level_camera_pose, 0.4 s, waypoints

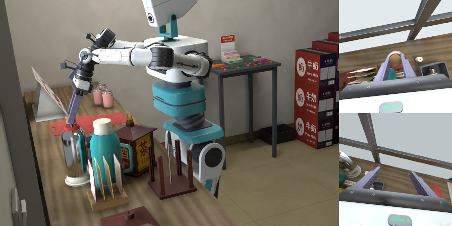R -483 438 1977, -65 68 -33, -45 0 89, 107. L -430 513 1601, -39 91 -13, -32 0 95, 37. Base. Camera 783, -2 31 95, 100 7 0
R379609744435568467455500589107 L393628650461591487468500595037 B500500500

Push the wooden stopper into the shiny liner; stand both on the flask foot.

L393635650461591487468500595000
